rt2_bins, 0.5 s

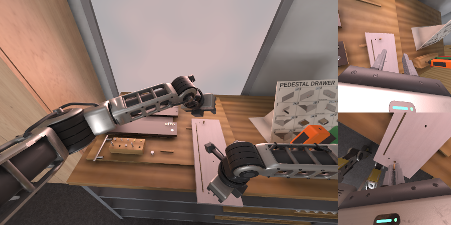R 258 -184 72, 4 -1 -100, 57 -82 3, 6. L 507 -203 195, 34 -59 -73, -49 -78 40, 44. Base. Camera 124 -8 541, 75 -8 -66, -10 -99 0

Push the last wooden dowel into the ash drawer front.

0 128 128 128 128 128 128 255 129 129 94 149 100 118 153 128 128 128
